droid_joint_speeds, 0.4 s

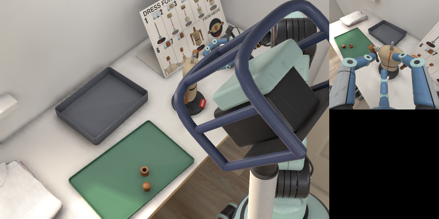R joints 55 20 106 64 82 -12, 398 -222 253, 56 63 -54, 45 -78 -44, 44, tips 0 -30 147, 26 15 147, -26 15 147. Torso joints 204. Base. Camera -140 618 1218, 41 -46 -78, -74 -68 1

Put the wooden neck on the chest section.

[-0.19, -0.34, 0.58, -0.10, -0.14, 0.37, 0.69, 0.000, 0.000, 0.000, 0.000, 0.000, 0.000, 0.000, 0.000, 0.000, 0.000, 0.000, 0.000, 0.000]
